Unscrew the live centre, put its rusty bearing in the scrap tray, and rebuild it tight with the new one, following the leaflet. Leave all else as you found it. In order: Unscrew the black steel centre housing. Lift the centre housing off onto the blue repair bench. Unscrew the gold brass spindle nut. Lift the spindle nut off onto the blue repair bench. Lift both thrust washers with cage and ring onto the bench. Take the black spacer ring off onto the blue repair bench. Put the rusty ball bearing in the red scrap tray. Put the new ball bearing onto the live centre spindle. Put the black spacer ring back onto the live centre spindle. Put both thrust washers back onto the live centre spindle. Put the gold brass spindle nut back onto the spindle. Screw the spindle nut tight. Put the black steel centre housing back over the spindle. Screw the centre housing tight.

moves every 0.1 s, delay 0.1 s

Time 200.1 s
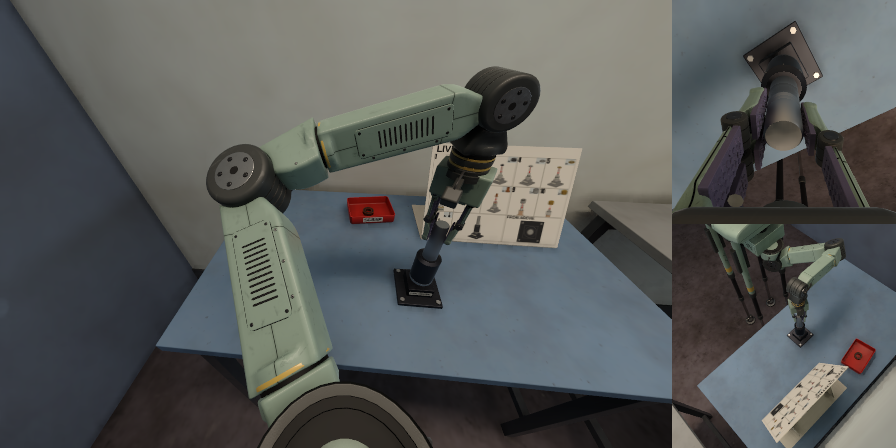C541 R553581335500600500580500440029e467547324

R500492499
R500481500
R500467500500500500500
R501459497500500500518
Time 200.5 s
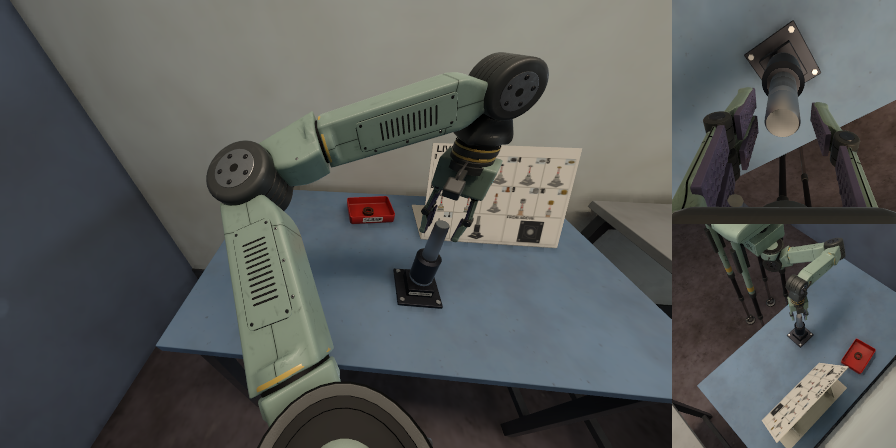C541 R553575335500600500579500438050e468545324

R503463485
R505475472500500500535e506480491
R506484459
R507491451500500500540
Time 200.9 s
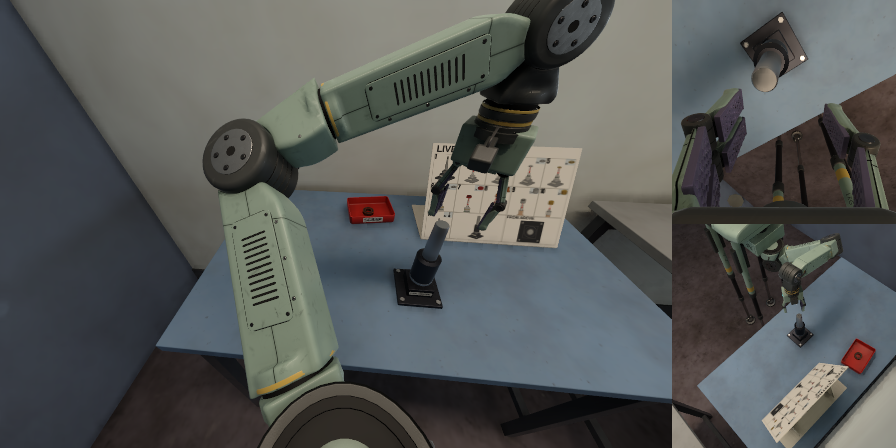C541 R554562329500600500579500438069e471537321

R508495448500500500534
R508496450499500501534
R506496461e510493499
R504497474499500500500e511503506
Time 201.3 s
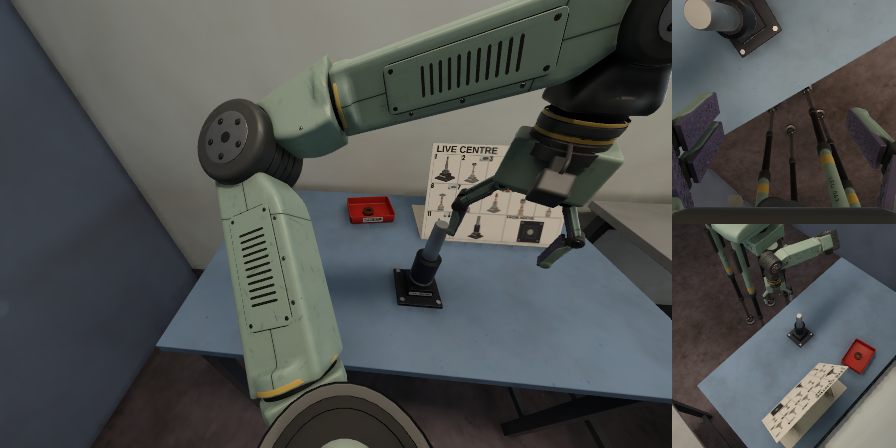C541 R557559307500600501579501438104e474531318

R502499487e507506507
hold
hold
hold
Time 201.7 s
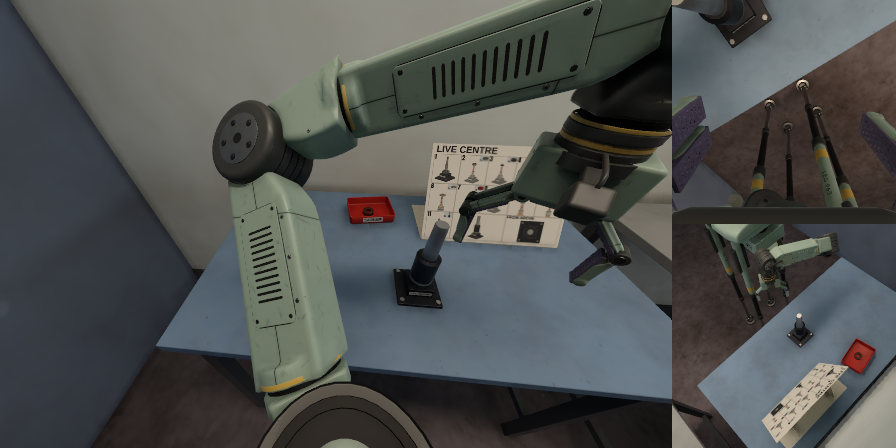C541 R558559300500600500579500438120e477532319

hold
hold
hold
hold
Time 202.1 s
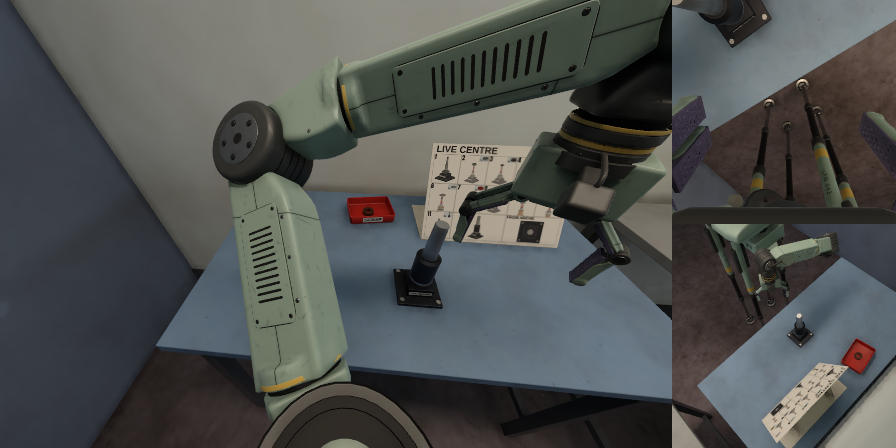C541 R558559300500600500579500438120e477532319

hold
hold
hold
hold
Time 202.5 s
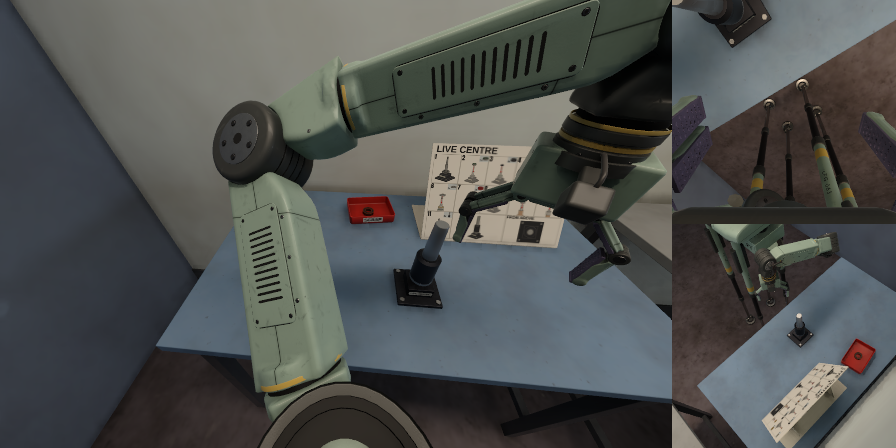C541 R558559300500600500579500438120e477532319

done
